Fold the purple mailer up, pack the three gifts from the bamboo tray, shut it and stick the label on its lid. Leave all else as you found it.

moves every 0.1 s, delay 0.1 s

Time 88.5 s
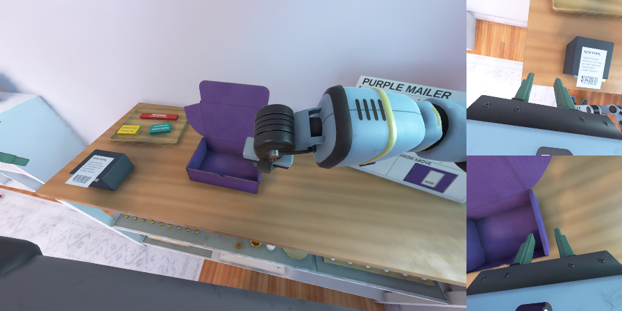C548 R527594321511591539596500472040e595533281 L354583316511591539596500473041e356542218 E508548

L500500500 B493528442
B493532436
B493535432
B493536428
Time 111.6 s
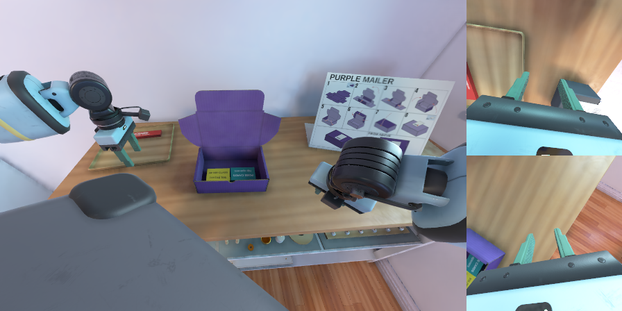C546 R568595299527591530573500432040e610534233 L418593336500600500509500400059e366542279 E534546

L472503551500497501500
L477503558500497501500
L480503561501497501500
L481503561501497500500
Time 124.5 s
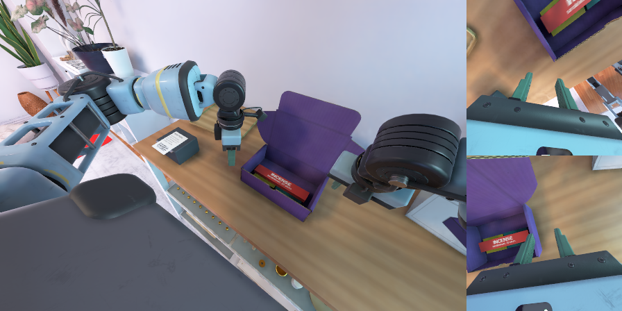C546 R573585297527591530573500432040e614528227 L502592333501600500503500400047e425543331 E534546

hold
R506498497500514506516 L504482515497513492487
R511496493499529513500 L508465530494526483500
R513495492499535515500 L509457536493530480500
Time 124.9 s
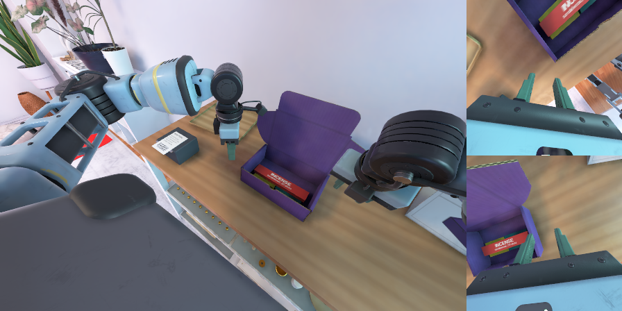C546 R575584295524594524557506418056e615529226 L504584339512599494484496401034e422542330 E534546

R512495492499535515500 L510458534493530480500
R512495492499535516500 L512459533492528479500
R513494493499536517500 L517463532491524478500
R514494495498538517500e509503486 L525471529489517478500
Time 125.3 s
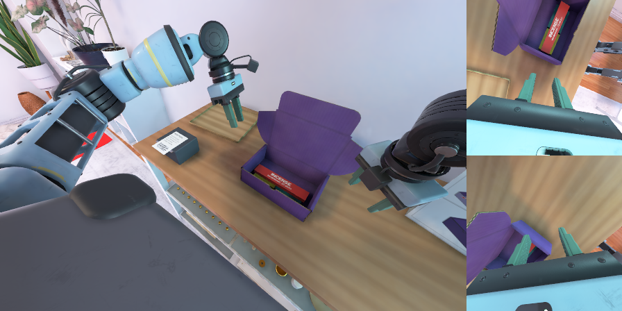C546 R581581292511599513505512401056e619532221 L509566353536589473445497417034e426541331 E534546

R514494496498538517500e509503485 L533479525487511479500
R514494500499532515500e508503486 L536486521486505481500
R512496503500525512500e506505490 L536491518486501483500
R511496505500520510500 L532493516487499486500
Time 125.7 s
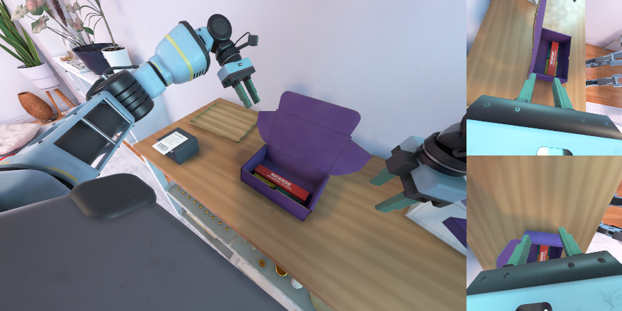C546 R586579292494599510456506411056e621533216 L523559363555568452436498424034e445543333 E534546

R513497508500517509500 L520497510492499492500
R515495514500515508500
R516497521501510506500
R518498529502505505500
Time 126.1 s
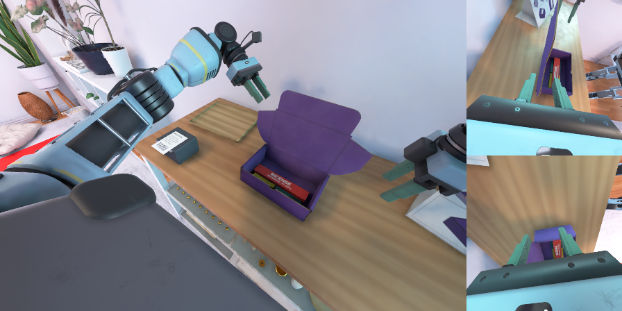C546 R592577296485598512438500422056e622534216 L528557365560560448436498423034e452543332 E534546

R524499537502502504500 L500501500500500500500
R525498543503500504500
R514499546505499506500
R502501544506500507500
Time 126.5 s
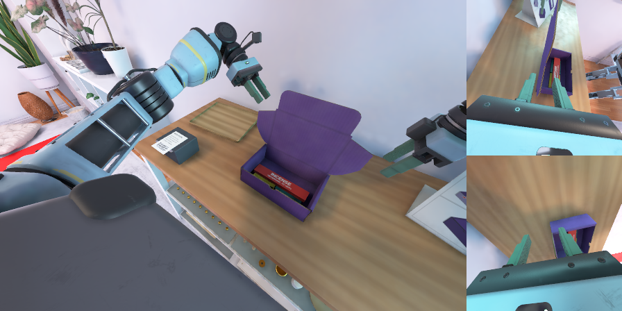C546 R602577315476596517436497423056e613536229 L528558365560560448436498423034e452543332 E534546

R497501527504500504500
R498500510502500501500
hold
hold
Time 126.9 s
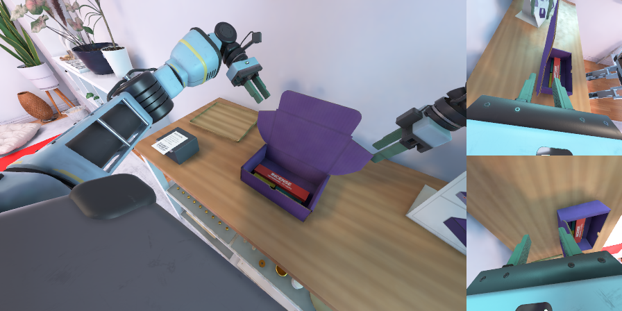C546 R601577322472594520436497423056e609537235 L528558365560560448436498423034e452543332 E534546

R500500500 L510509492500500500496
L519518484e496511500
L523522481e497513499
L523520481500499500500e499514499
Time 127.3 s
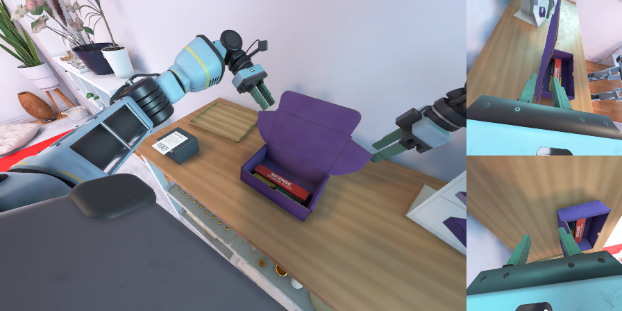C546 R601577322473594520436498423056e609537235 L534563361560560448436498423030e452546332 E534546

L523521480e501514499
L521518482e503511499
L513512489
L505504496
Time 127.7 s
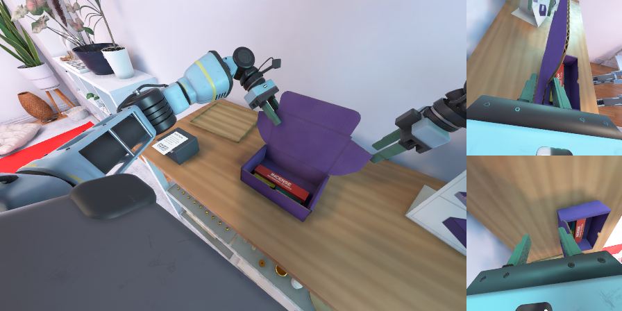C546 R601578322473594520436498423056e609537235 L544572353560561448436497423030e452552332 E534546

hold
L500500500500500500477
hold
hold
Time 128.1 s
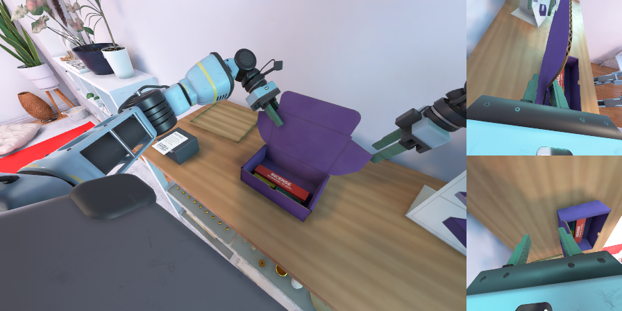C546 R601577322473594520436498423056e609537235 L544572353561560448437498423009e452552332 E534546

hold
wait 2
L500500500500500500495
L500502500
R499500499501500499500 L499504499501500499500
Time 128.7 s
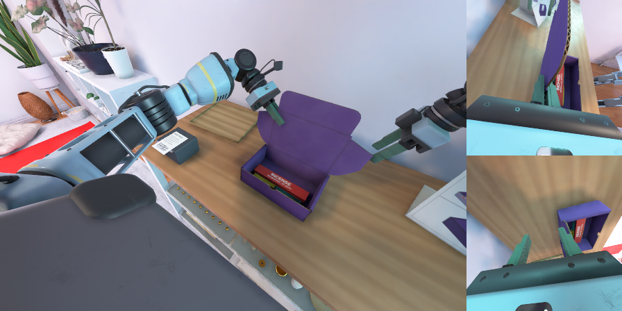C546 R601577322473594520436498423056e609537235 L544572353561560448436498423003e452552332 E534546

R494499497506500495500 L495504495505500495500
R488498493511499491500 L491505490510500491500
R484497490513499489500 L489506487513500489500
R483496491512500490500 L490507488512500489500
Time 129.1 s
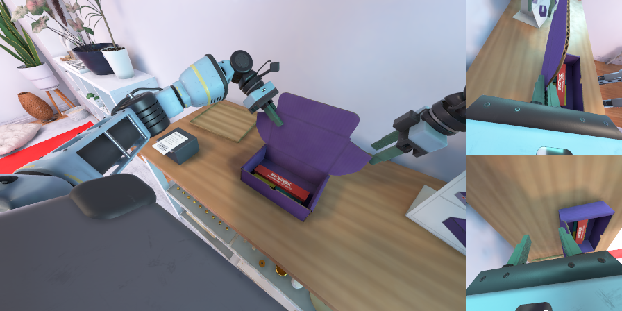C546 R598577320479594528436509423056e614538229 L542572351565560453437508423003e445554332 E534546

R487499491508500494500 L494506493508500493500
R491502491503499499500 L498505498
R491505491502499502500e506501490
R487505491503499504500
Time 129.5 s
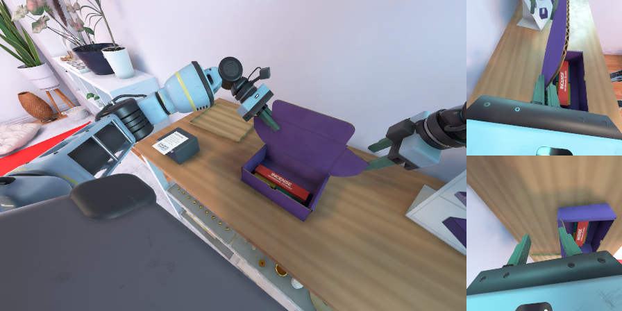C546 R593576316488591540438525425056e620538221 L539572347571559461438524425003e435557331 E534546

R482505490504498507500
R478506493506497509500
R476505498507496510500
R475504502508496510500
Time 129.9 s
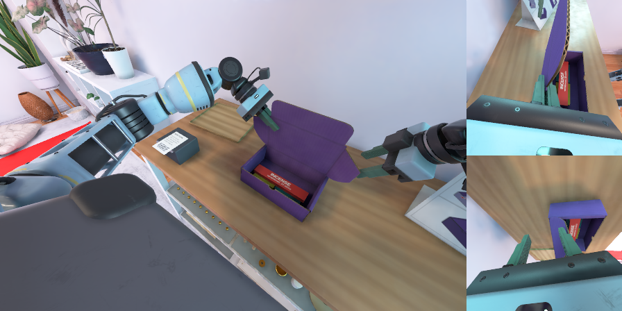C546 R586578312479587546438524425056e623541215 L539573347570559460438524426003e435557331 E534546

R477503507508497510500
R478502511508497510496
R480501513508497510500
R482501513507497509482
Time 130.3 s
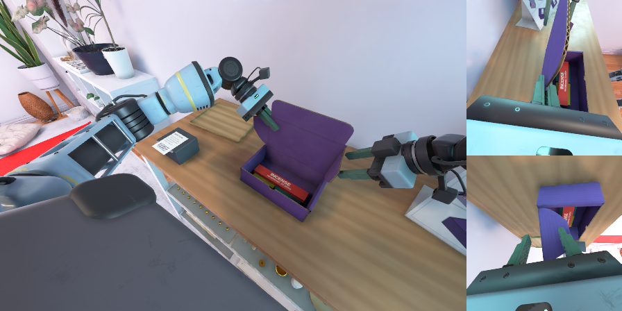C546 R576580314465577554439524425052e623548214 L539573347570559460438524426003e435557331 E534546

R486500514505498506500
R489499515504499504478
R492499514
R495500511501500501478
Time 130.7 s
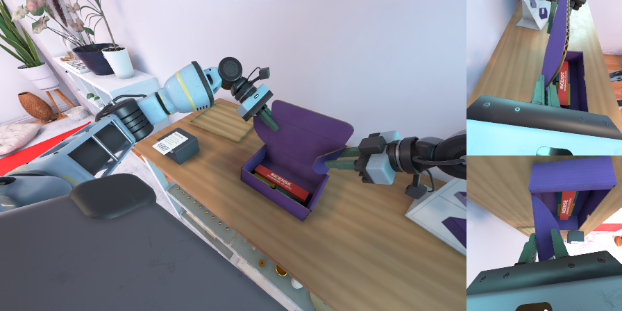C546 R570579320456568558439524425022e622552216 L539573347570559460438524426003e435557331 E534546

R498500507
R498501503
R499502503
R499503503500500500522
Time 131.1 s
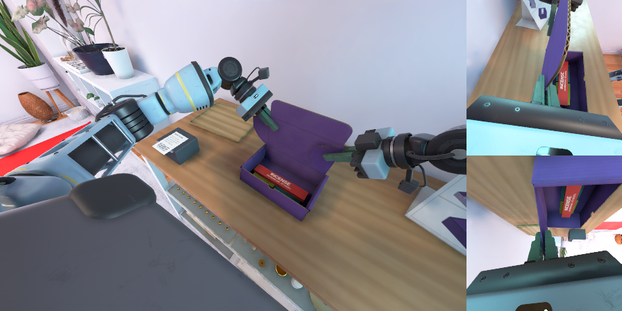C546 R569579322455567559438524425006e620553219 L539573348570559460438524426003e435558331 E534546

R498502501
R499501498500500500539
R504498492
R507497488500501500520e508495486
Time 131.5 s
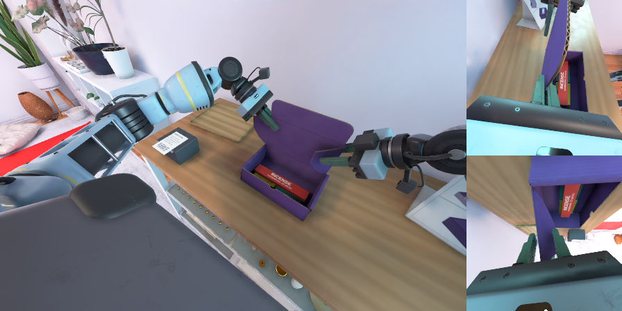C546 R569580322455568558439524425040e621553218 L539573348571559461438524425003e435557331 E534546

R510494486
R512489484500500500476
R513479483501499501500
R511470485501499502476
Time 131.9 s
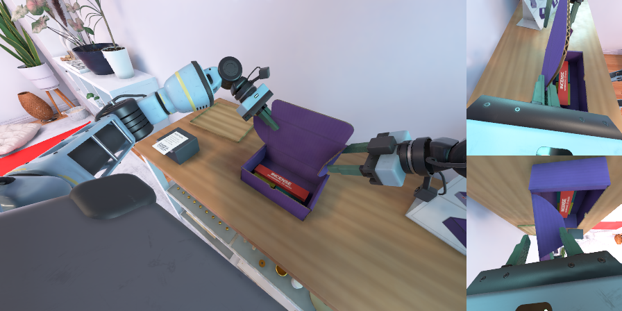C546 R572576316455567559438524425052e624551212 L539572348571559461438524425003e435557331 E534546

R504468494
R497472505499500499500
R489489515498500498500
R485507520
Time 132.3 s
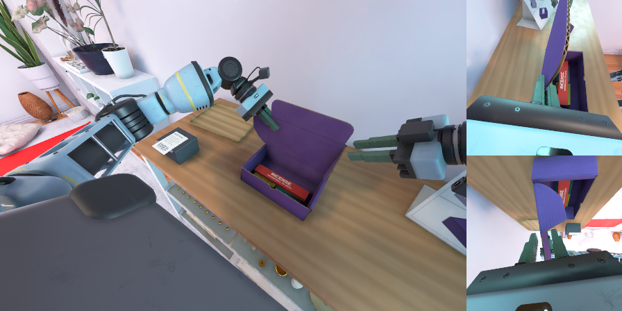C546 R574563313454567559439524425028e625546210 L539572348571559461438524425003e435557331 E534546

R483518522499501499500
R484519520
R489512513
hold
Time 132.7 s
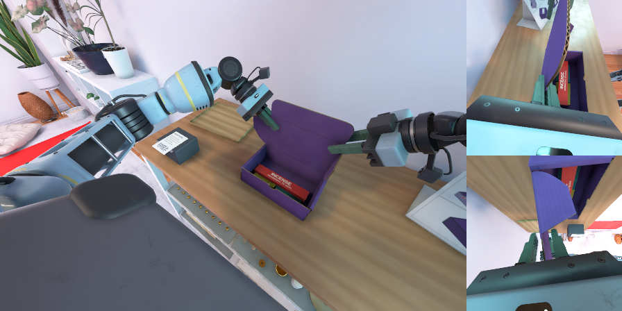C546 R566569322456568558438524425028e620547221 L539572347571559461438524425003e435557331 E534546

hold
R501501500500500500479
hold
hold
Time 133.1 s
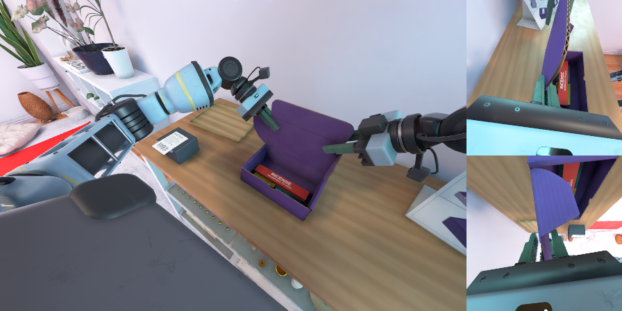C546 R566570323456568558438524425018e620547221 L539572348571559461438524425003e435557331 E534546

R500500500
hold
hold
R500501500500500500495
R500502500
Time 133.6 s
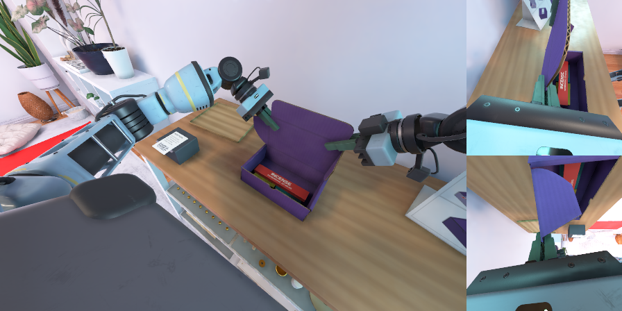C546 R566570323456568559438524425004e620547221 L539573347571559460438524425003e435557331 E534546

R500504501
hold
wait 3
L501502501500499500523
L498499504501499500531
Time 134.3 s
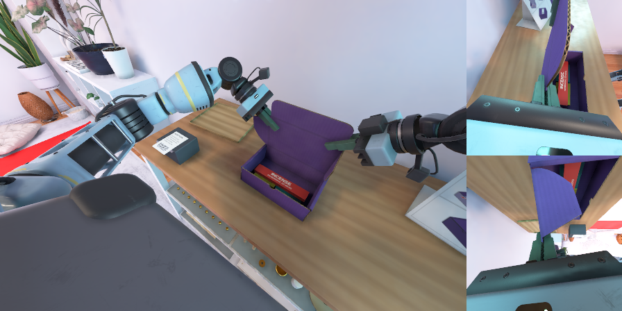C546 R566570323456568559438524426003e620547221 L539573347571559461438525425003e435558331 E534546

L485487511503498502500e490487501
L473474520505498505537e486477501
L476472528506497508500
L489479534507497510500
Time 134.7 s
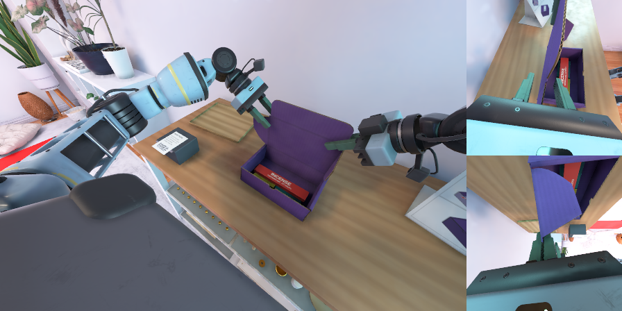C546 R566570323456568559438524426003e620547221 L531566353569564466439526425055e432550332 E534546

L502489535509497511500
L508501532510496511500
L506514525511495513500
L500523517512495515500
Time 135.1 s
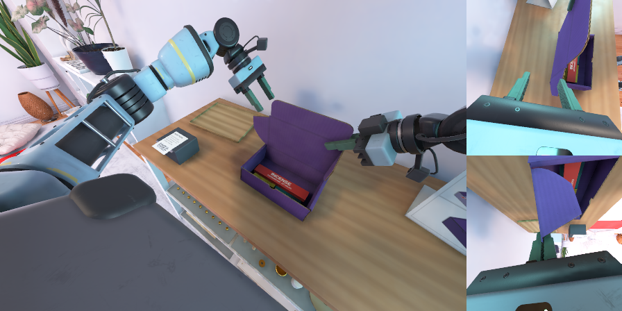C546 R566570323456568559438524426003e620547221 L531562367559578478439526425056e442543333 E534546

L496527513512495515500
L496525510512496513500e502494500
L497518505507497508500e500498500
L498510500e497501500
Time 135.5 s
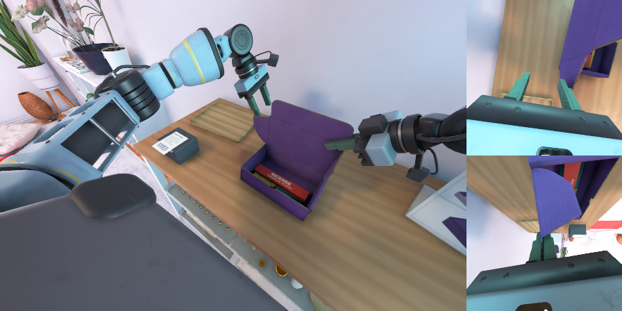C546 R566569323456568559438524426003e620547221 L530573372543590496438526426056e444541333 E534546

L496506495
L493504491
L492504489498501498500
L493504486496502495500
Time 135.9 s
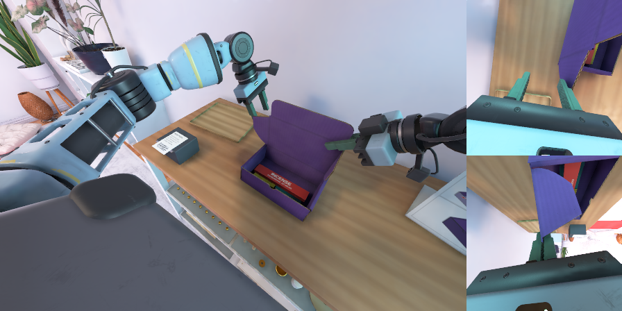C546 R566570323456568559438524425003e620547221 L528575369542591496439525425056e439543333 E534546

L494506482493503492500
L497506478491504490500
R501504501 L501505476490504488500
L507504475490504487500
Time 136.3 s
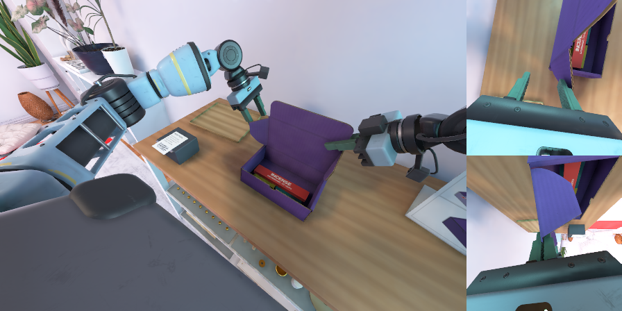C546 R566570323456568559438524425003e620547221 L526577363551585487439525425056e432547332 E534546

L511503478489504487500
L515501480489505488496
L516500483490504488500
L517500486491503489482e504511499
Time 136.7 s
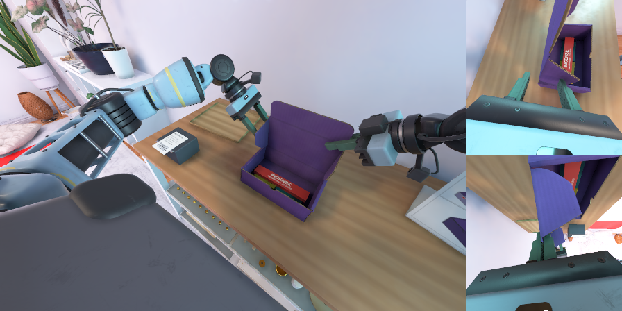C546 R566570323456568558438524425003e620547221 L530578352566569470439525425052e429556331 E534546

L517501488493503492500
L517499491496502495477
L514499495498501497500
R500504500499500499523 L512499499499500498479
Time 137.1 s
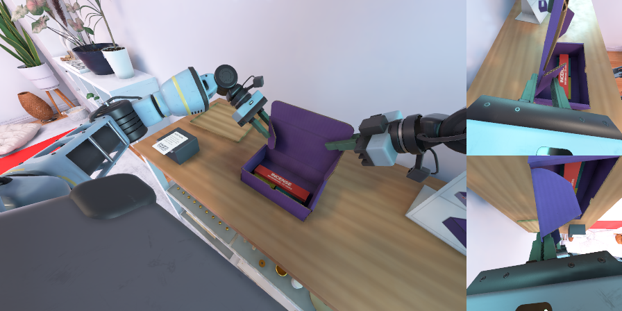C546 R567570323456568559438524425003e620547221 L536578348571559462438525425021e431558331 E534546

R502500499500500499500 L508500501
R505494497501500498528
R514480487499500496500e507484488 L501502502
R522471477496501495508e509475483 L500503502
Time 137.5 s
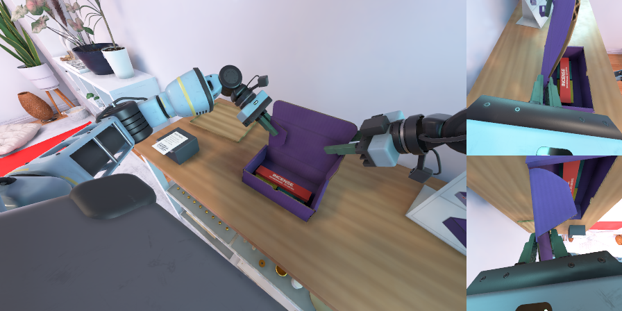C546 R567569322457568559439525425035e620547220 L539577347571558461438525425006e434559331 E534546

R527468477493503493500 L500504501
R527471484490504490505
R525475503486505487500
R521479517485505486500
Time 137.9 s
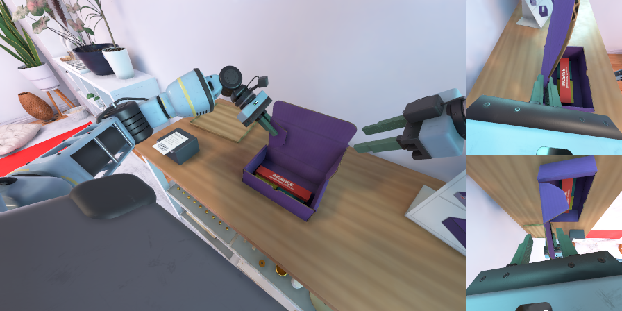C546 R579555313469580552438525425048e621531218 L539578348572558461438526426006e434559331 E534546

R512487516490503490500e480485527
Re492506514
Re499514508
Re498516507 Le499501500
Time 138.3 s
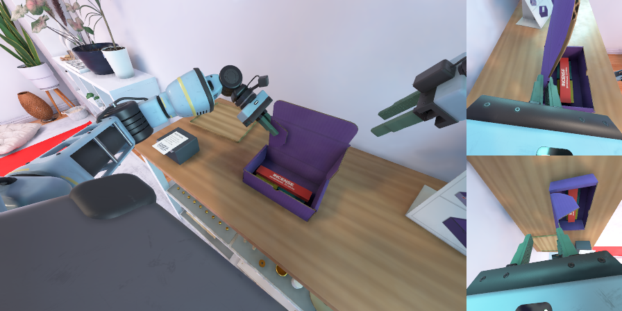C546 R584550318480588543438522425048e615530226 L540578348572557460438526425006e434559331 E534546

R499501502499500500503e496517509
R490498512495502495500e482497523
R479498524488504488500e460478541 Le500503500
R468499529486504484500
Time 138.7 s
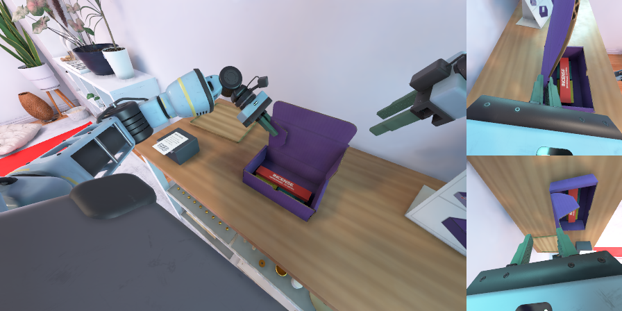C546 R581550321485591538438521425048e606529236 L539577348572557461438526425006e434559331 E534546

R462499528487504483500
R462503524488504485500
R461503521491504488500
R466505514495503492500
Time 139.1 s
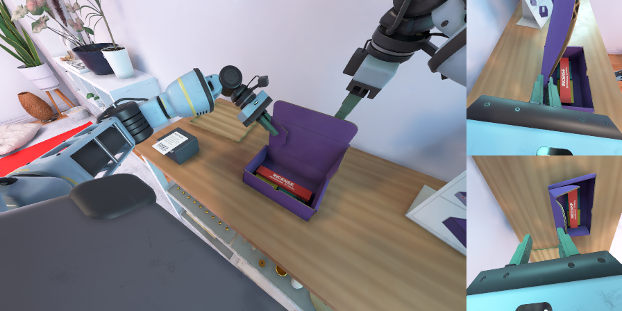C546 R565550332508598519438520424050e578520253 L540577348572557461439526425006e435559331 E534546

R480504506498501496500
hold
R499501501
L501503503
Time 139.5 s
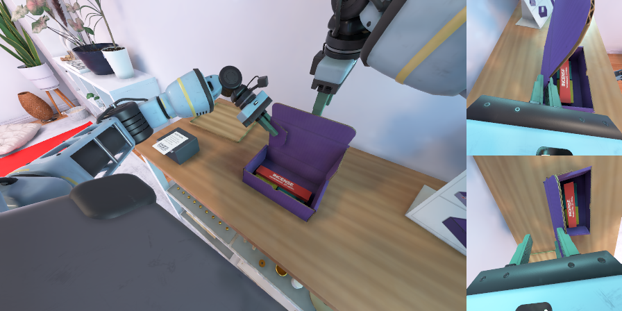C546 R559551334514598516438521424050e572520255 L539578348572557460438526426006e434559331 E534546

hold
hold
R497503497
R495506491e516508496
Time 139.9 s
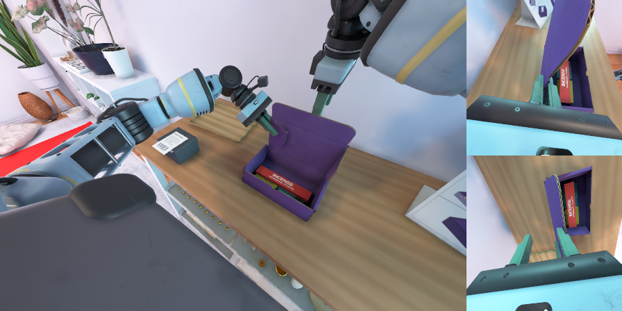C546 R558551334514598516438521424050e573520255 L539578348571557460438526426006e435559331 E534546

R493511488500500502500
R492516487499500502500
R493521488497500502500
R495525491497500502500
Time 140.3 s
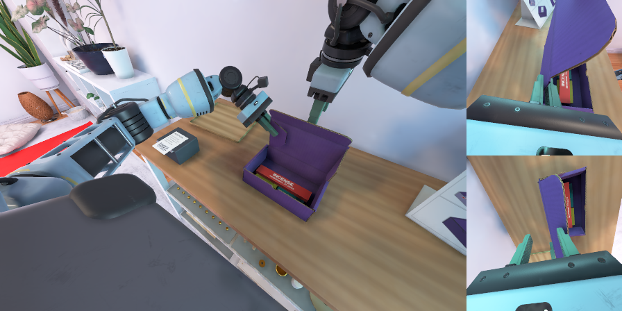C546 R555555329512598516437520425050e579524254 L540578347572557460438526426006e435559331 E534546

R498526495497500502500
R500525498497499502500
R502522501496499503500
R503518502496500503508
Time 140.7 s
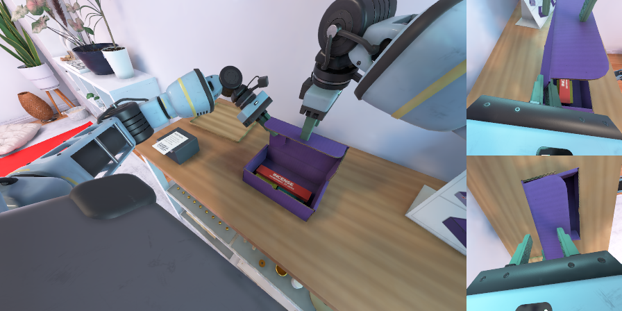C546 R553564327508599512437514424050e581530254 L540578347572557460438526426006e435559331 E534546

R504505502497500502500
R502490502498499501494 L500503502500498501522
R502482502499500501500 L497504500500498502500
R502482501 L494505497501498502539
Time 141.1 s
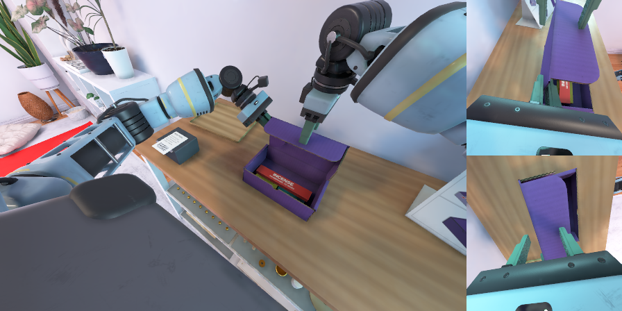C546 R554563328505600507437509423052e578528255 L539578348572558461438525425019e434559331 E534546

R501488500500500500500 L493504494
R500495500 L492504491500499500531
L492504491
L492503492500500500515e487497498
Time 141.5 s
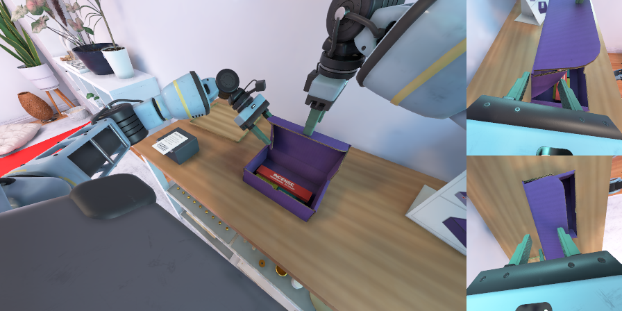C546 R554559328505600507437508423052e577526255 L536580345572559462440525424071e429560330 E534546

L481497508502499503500
L466490531505498506524
L475495546508497507500
R500501500 L500505550510497506500
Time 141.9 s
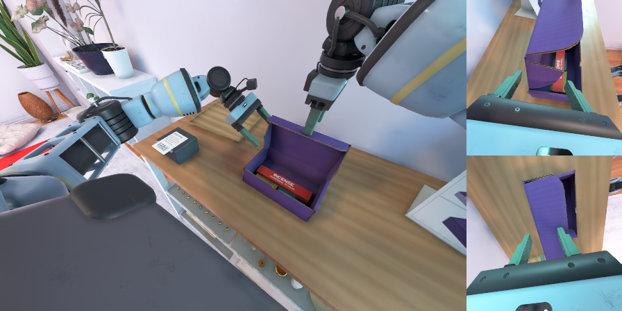C546 R554559328505600507437508423052e577526255 L526578352569564467440526424101e425556330 E534546

R497505495 L524515550512497505500e542493508
R492509489 L537519550513497504506e554493506
R487515483 L544523536512497504500e556497502
R483520479 L548528516509497504500
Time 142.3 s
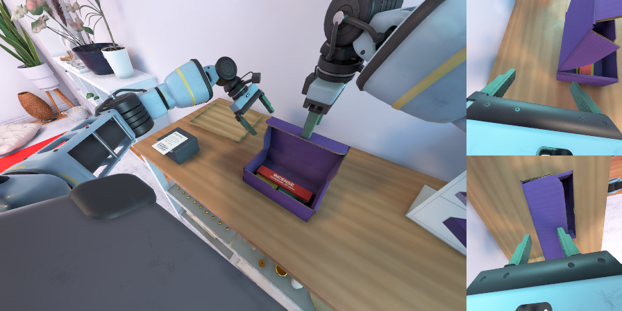C546 R552562325505600507437509423052e581528253 L536584373566573481441534427110e446554332 E534546

R482525478e515513496 L549531498506497503500
R483528479500500500503 L550532485504498503500e540509493
R486528482500500500503 L550528477503498503500e538507491
R489526486 L550522473e536505489
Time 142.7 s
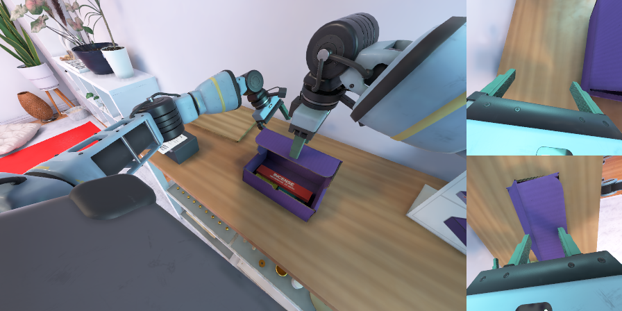C546 R544572316505600508437509423055e587534251 L557596371562578489442537428110e464556329 E534546

R494520492 L546522470
R498509498 L543515470501500500500
R499502500 L530510478
L513504491
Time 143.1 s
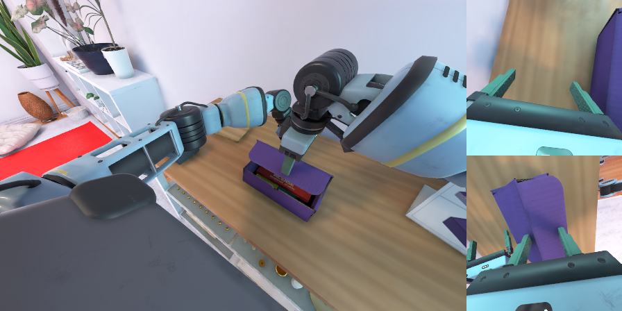C546 R542578313505600507437509423055e588537251 L576604359561578490441537428110e477559324 E534546

hold
hold
hold
hold
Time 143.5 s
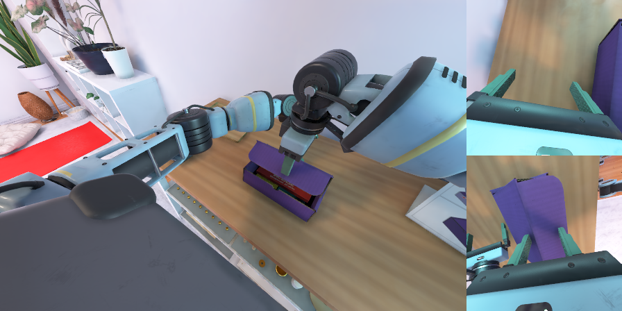C546 R542578313505600507437509423055e588537251 L578605358561578491442537428110e477559324 E534546

L499499495
R500502501500500500509 L498497491
R501507504 L497497489499500499500
R502514507500499500507 L497497490
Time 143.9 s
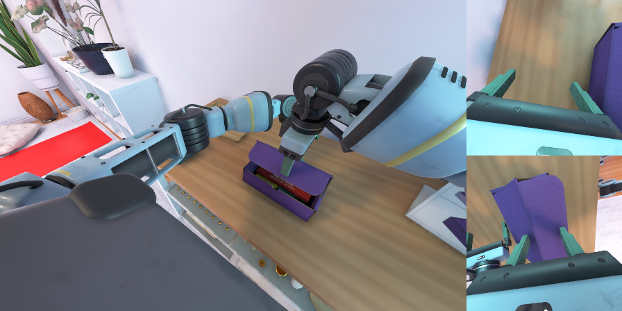C546 R542580314505600507437509423064e588537251 L577604355562578491442537428110e474560325 E534546

R505516508 L498499494
R507516509500500500496 L499500498500501500500
R507515509501500499500
R506514508502500498492
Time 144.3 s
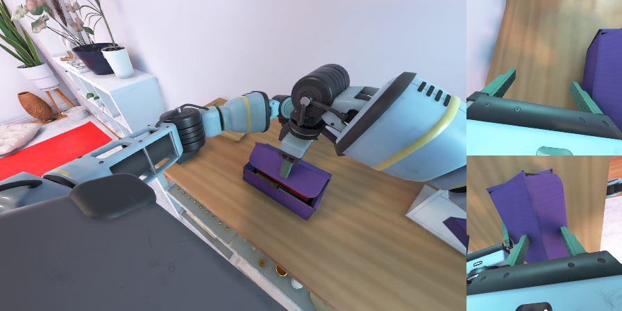C546 R544586317505600507437508422064e587540252 L577603353562578490442538428109e472560326 E534546

R506512506504500497500
R505513505506500496500
R503513502509501493500
R500514499512501490500
